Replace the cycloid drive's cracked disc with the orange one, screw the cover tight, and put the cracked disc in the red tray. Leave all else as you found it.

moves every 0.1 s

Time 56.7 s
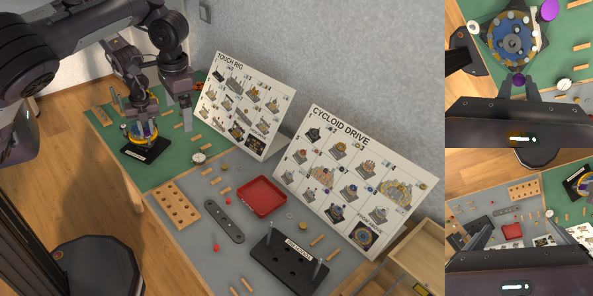C543 R470615409500600500455500589110e425543348 L429680470500600500592500538024e379582517

L499500498499442500500
L499500498499443500500e502502498
L499499499499443500500
L500500499499442500500e501504500
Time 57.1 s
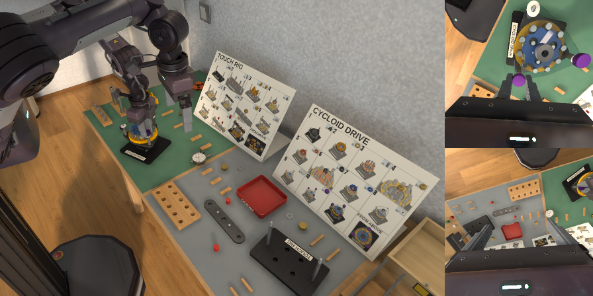C543 R470615409500600500455500589110e425543348 L428680470500600500530500595024e379584518

L500500499499446500515e502498497
L500500499499467500507
L500500500499489500500
hold
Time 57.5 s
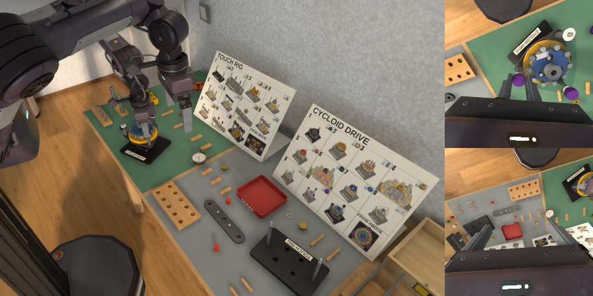C543 R470615409500600500455500589110e425543348 L428680470500600500479500598024e379583517

hold
L499499500500500500500
hold
hold
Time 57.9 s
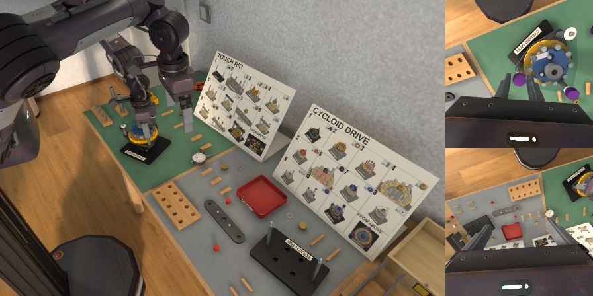C543 R470615409500600500455500589110e425543348 L429680470500600500478500598031e379583517

hold
hold
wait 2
L498500500500525500500
L498500500500549500500
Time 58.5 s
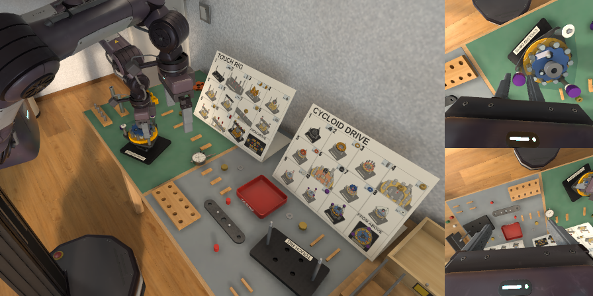C543 R470615409500600500455500589110e425543348 L429680470499600500493500600031e379583517

L499499500500557499500e502487494
L498499500500557499500
L499499500500557500500e502485492
L499499500500557500500
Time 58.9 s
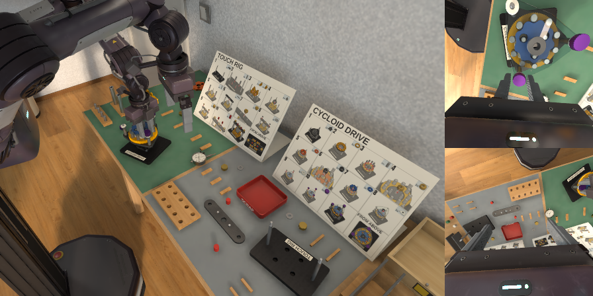C543 R470615409500600500455500589110e425543348 L429680470500600500572500570031e380576515

L499499500500558500500
L498499500500558500500e502485490
L499499500500557499500
L499499500500557500500e502485489
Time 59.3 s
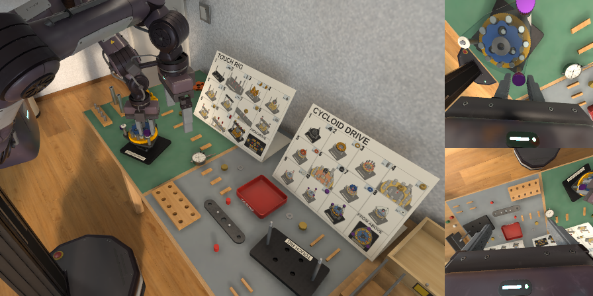C543 R470615409500600500455500589110e425543348 L429680470500600500599500489031e380570511

L498500500500557500500
L499499500500557500500e501496496
L499499500500558500500e500504502
L499500501499558500500
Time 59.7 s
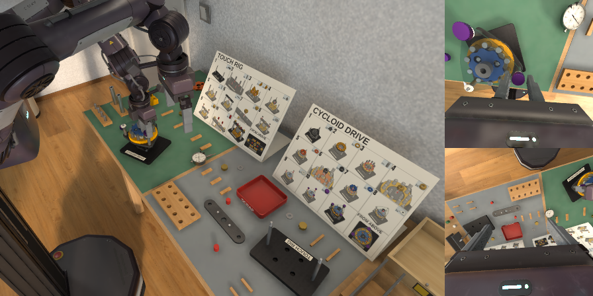C543 R470615409500600500455500589110e425544348 L429680470500600500564500423031e380567509

L498500501499557500500e501500499
L498499500500557499500e501502501
L499499500500558499500e501502500
L499499500500558500500e501502500
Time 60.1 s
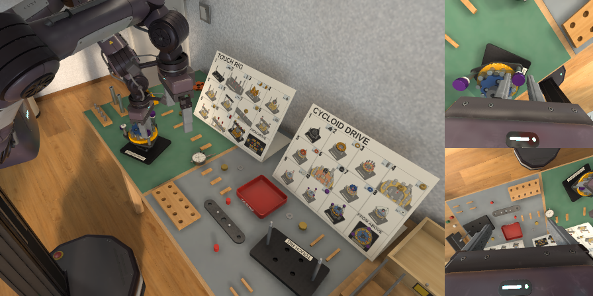C543 R470615409500600500455500589110e425543348 L429680470500600500471500404031e380567508

L499499500500557500500e501502500
L499500500500557500500e501500499
L498500500500558500500e501500499
L498499500500558500500e501500499
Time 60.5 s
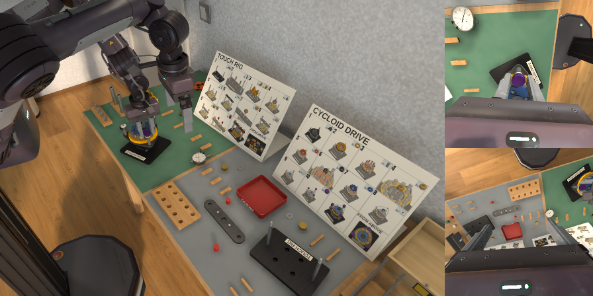C543 R470615409500600500455500589110e425543348 L429680470500600500408500462031e380567508

L499499500499557500500e501501500
L499499501499553500469
L499500501500533500500
L498500500500512500500
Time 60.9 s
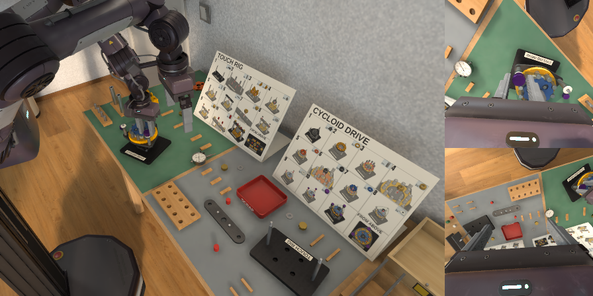C543 R470615409500600500455500589110e425543348 L429680470499600500405500532031e380565507

hold
L499499500
hold
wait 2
L499499500500475499500
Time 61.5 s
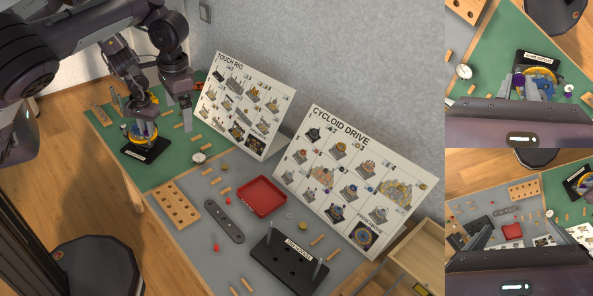C543 R470615409500600500455500589110e425543348 L429680470499600500406500534024e381565507

L499499500500451500500
L499499500500443500500
L498499500500442500500
L498499500500442500500
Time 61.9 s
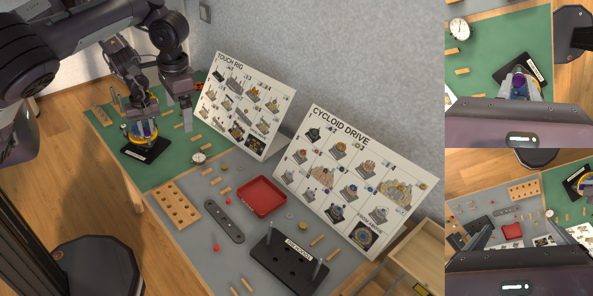C543 R470615409500600500455500589110e425543348 L429680470500600500411500455024e380572512

L498499500500443500500
L498499500500443500500e500514506
L498499500500443500500
L498499500500443500500
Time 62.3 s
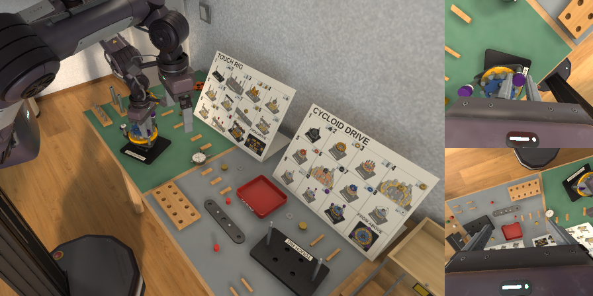C543 R470615409500600500455500589110e425543348 L429680470500600500477500403024e379578516

L498499500500442500500
L498499499500442500500e500512504
L498499499500443500500e502505499
L498499499500443500500e501503500
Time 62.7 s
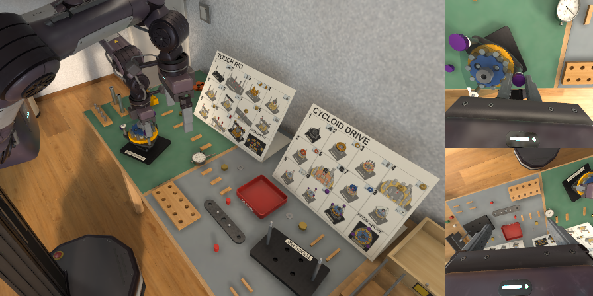C543 R470615409500600500455500589110e425543348 L429680470500600500560500420024e379583517

L498499499500443500500e501500499
L498499499500443500500e501500499
L498499499500442500500e502498497
L498499499499442500500e501501499
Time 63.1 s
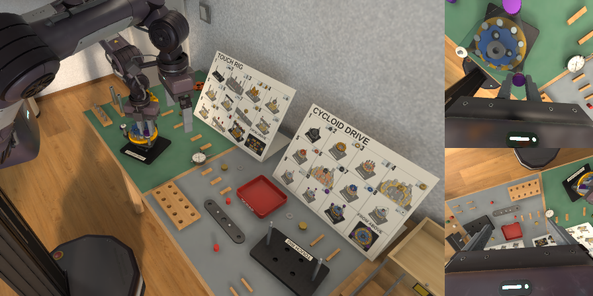C543 R470615409500600500455500589110e425543348 L429680470500600500600500496024e379583517

L498499499499443500500e500503501
L499499499500443500500e502501498
L499499499500442500500e502500498
L499499499499442500500e501498498
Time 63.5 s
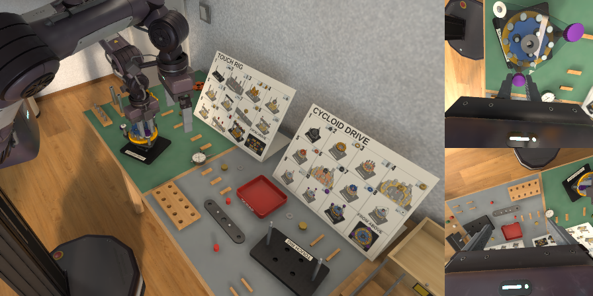C543 R470615409500600500455500589110e425543348 L429680470500600500567500574024e379583517

L499499499499443500500
L499499499500443500500e500502501
L499499499500446500514e502501498
L499499499499467500507
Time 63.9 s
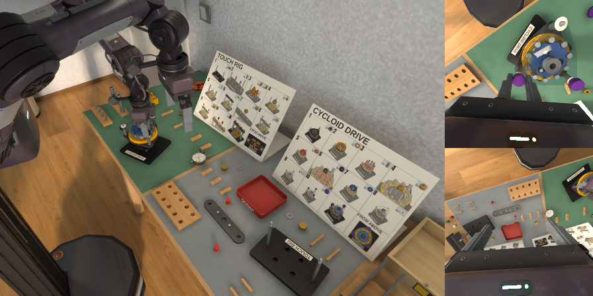C543 R470615409500600500455500589110e425543348 L429680470500600500488500599024e379583517

L499499500499489500500
L499499500500498500500
hold
hold
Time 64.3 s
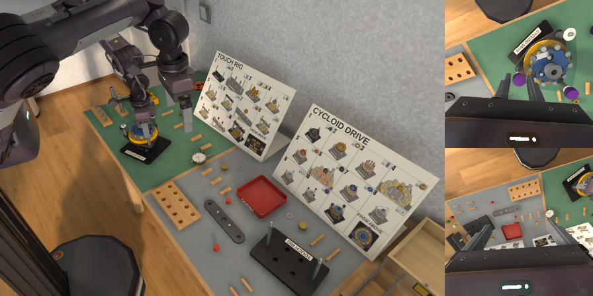C543 R470615409500600500455500589110e425543348 L429680470500600500478500598031e379584518

hold
hold
hold
L499500500500525500500
L499500500500549500500e502488495
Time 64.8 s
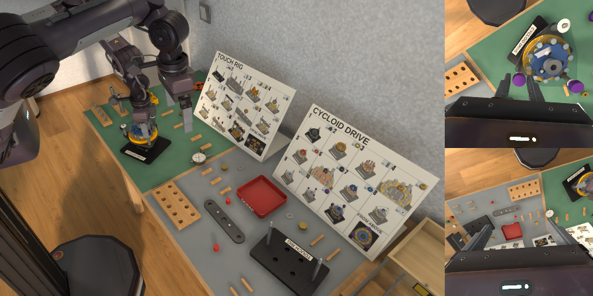C543 R470615409500600500455500589110e425543348 L429680470500600500504500600031e379583517

L499499500500556499500
L498499500500557500500
L498499500500558500500e502486492
L499499500500558500500
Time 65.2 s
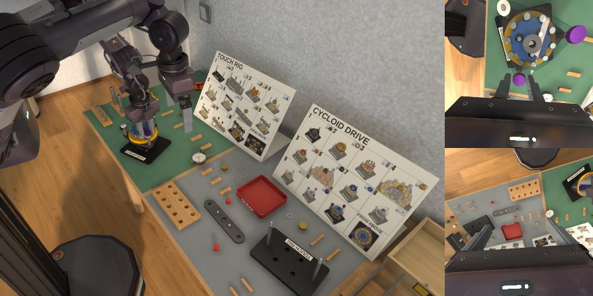C543 R470615409500600500455500589110e425543348 L429680470500600500579500561031e380577515

L499499500500557500500e502485491
L499499500499557500500
L499499500500558499500e501485490
L498499500500557499500
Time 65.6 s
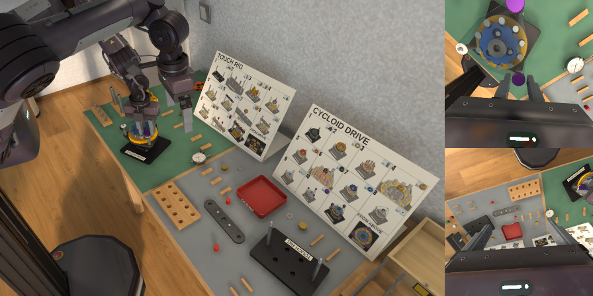C543 R470615409500600500455500589110e425543348 L429680470500600500598500478031e380570511

L498499500500557500500
L499499500500557500500e502495495
L499500500500557500500e501501500
L499500501499558500500
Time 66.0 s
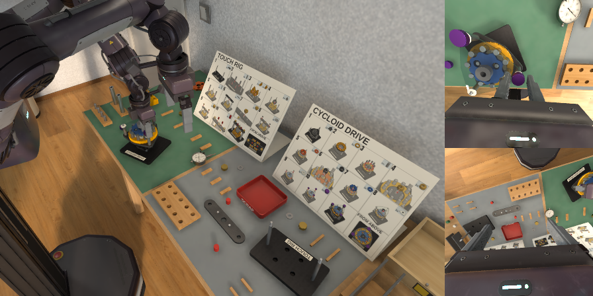C543 R470615409500600500455500589110e425543348 L429680470499600500546500411031e380567508

L498500501499558500500e500501501
L498499500500557499500e500504503
L499499500500557499500e501501500
L499499500500558500500e501501500
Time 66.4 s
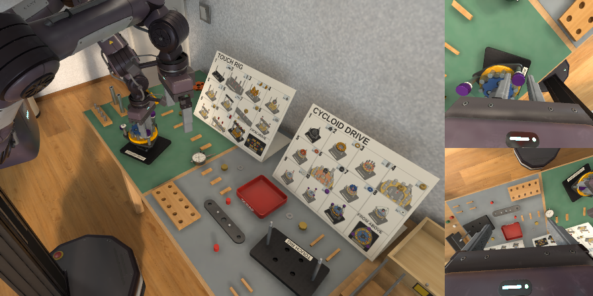C543 R470614409500600500455500589110e425543348 L429680470500600500461500408031e380567508

L499499500500558500500
L499500500500558500500e501500499
L499499500500557499500e500505503
L498500501499557500500
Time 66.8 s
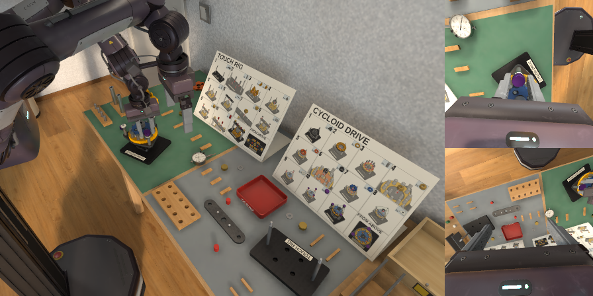C543 R470615409500600500455500589110e425544348 L429680470500600500404500471031e380567508

L498499501500558500500e501500499
L499499500500554500469
L498500500500533500500
hold
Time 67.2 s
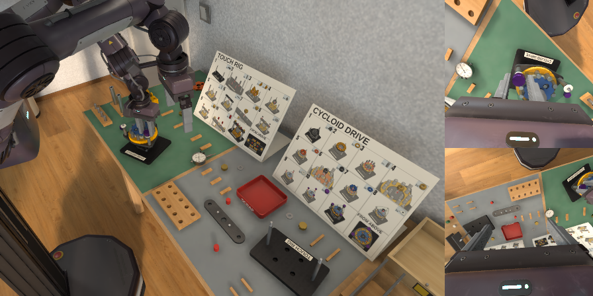C543 R470615409500600500455500589110e425543348 L429680470500600500406500533031e380565507

hold
hold
hold
hold
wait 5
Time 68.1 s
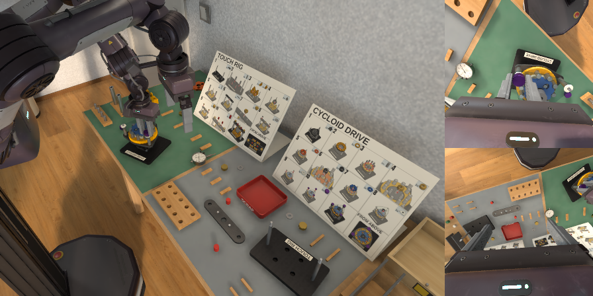C543 R470615409500600500455500589110e425543348 L429680470500600500406500533024e380565507

L498500501500476500500
L498500501500452500500
L498500501500443500500
L498500501500442500500
